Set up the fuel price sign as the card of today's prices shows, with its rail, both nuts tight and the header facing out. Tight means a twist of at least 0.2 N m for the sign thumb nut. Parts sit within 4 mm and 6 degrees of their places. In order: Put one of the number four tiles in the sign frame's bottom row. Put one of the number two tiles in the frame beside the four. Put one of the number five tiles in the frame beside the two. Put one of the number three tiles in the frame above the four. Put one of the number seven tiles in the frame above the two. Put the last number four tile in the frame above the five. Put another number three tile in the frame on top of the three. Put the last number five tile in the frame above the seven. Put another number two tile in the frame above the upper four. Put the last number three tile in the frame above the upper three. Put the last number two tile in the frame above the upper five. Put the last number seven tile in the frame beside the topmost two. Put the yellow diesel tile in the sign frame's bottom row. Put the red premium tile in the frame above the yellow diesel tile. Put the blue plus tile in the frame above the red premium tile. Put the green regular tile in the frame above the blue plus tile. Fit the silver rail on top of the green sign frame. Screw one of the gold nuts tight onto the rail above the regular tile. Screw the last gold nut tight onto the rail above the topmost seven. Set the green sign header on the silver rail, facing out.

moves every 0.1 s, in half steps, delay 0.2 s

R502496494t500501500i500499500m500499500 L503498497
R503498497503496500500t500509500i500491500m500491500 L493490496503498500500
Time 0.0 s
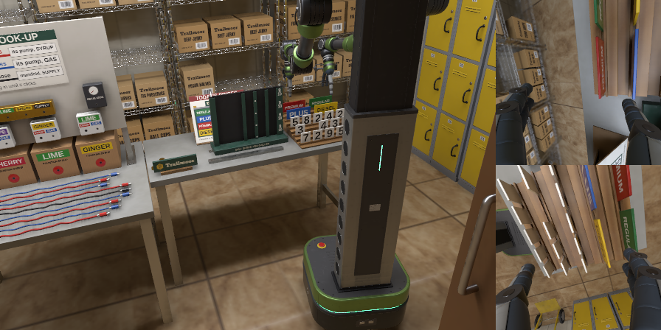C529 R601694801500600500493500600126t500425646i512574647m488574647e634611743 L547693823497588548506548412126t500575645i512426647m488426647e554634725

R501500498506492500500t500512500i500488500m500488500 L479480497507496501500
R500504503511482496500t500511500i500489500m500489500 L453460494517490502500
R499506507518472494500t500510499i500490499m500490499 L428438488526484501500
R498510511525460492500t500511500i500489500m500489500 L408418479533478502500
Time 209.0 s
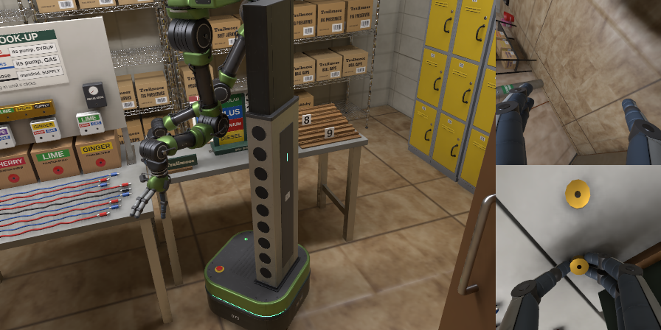C529 R364752702500600500597500477017t500482644i512518646m488515646e458657706 L400711544469581450543559569126t500575645i512426647m488426647e455666632

R501422527502506494500
R500408555502512489500
R500406592503520481500
R502414620504526477500
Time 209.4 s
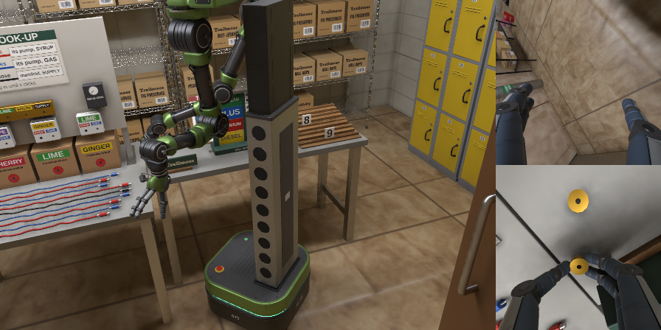C529 R364746704501600500597499476017t500482645i512517646m488515646e461658707 L400711544469581450543559569126t500575645i512426647m488426647e455666632

R504420640504532474500
R508422647504532474500
R513422648501532474500
R517422646501532477500
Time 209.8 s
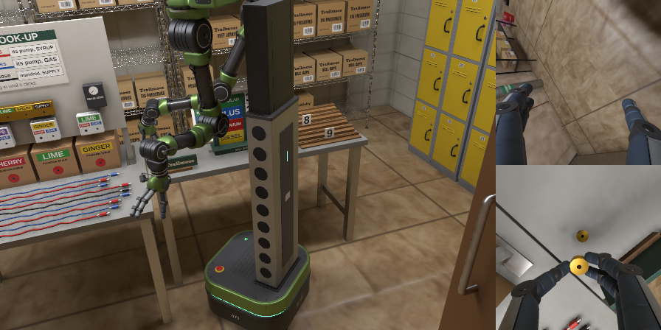C529 R364732720512599501593490464017t500482645i512517646m488515646e458657712 L400711544469581450543559569126t500575645i512426647m488426647e455666632

R520422646503532479500
R522422646503532481500
R525420646502530486500
R528420645502530489500
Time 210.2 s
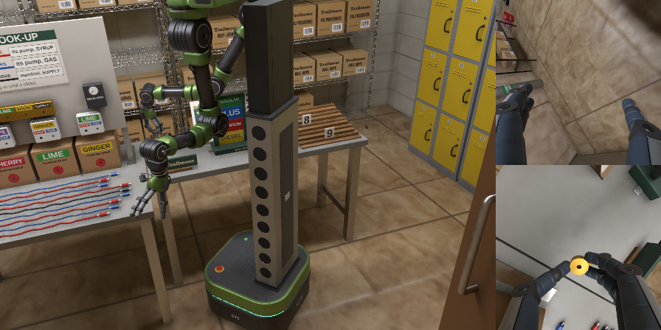C529 R366718747526597498581477446017t500482645i512517646m488515646e449651722 L400711544469581450543559569126t500575645i512426647m488426647e455666632

R532422644504528493500
R535422643504528498500
R541424643504528501500
R545424641505528507500
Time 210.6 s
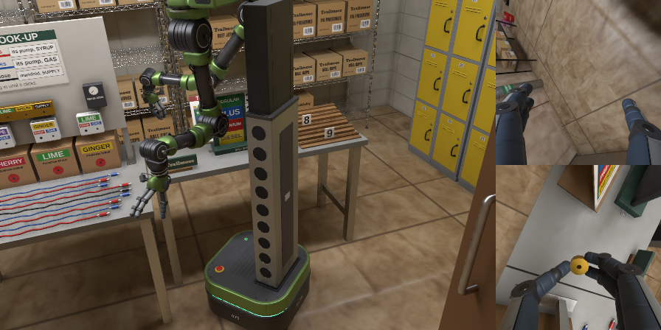C529 R369707767531595495571473434017t500482645i512517646m488515646e446647730 L400711544469581450543559569126t500575645i512426647m488426647e455666632

R552428639505528510500
R557428639507526514500
R564430637508526518500
R568430635511526520500
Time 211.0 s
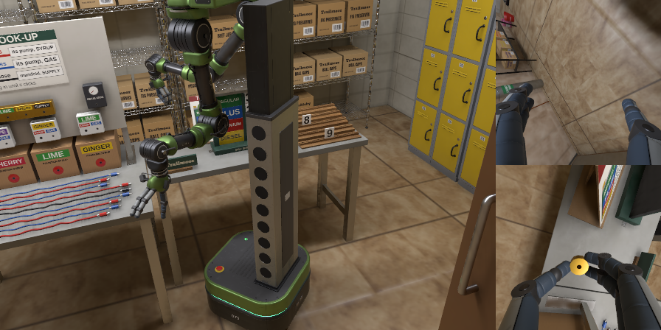C529 R375695791527596492560477423017t500482645i512517646m488515646e446644741 L400711544469581450543559569126t500575645i512426647m488426647e455666632

R571430632513526522500
R572432628513524522500
R570434618515522523500
R563442602513520522500
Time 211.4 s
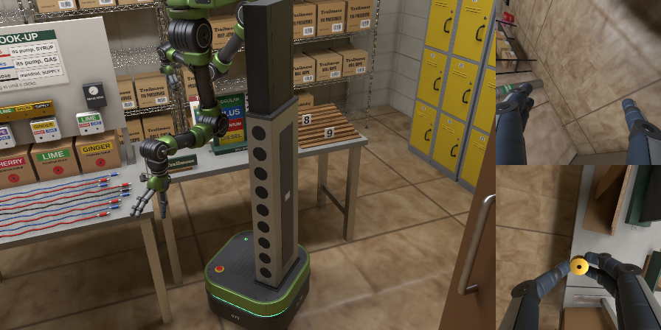C529 R384684813516599494550486414017t500482645i512517646m488515646e452643749 L400711544468581450543559568126t500575645i512426647m488426647e455666632

R548454579511514518500
R534468553508510512500
hold
R509490511
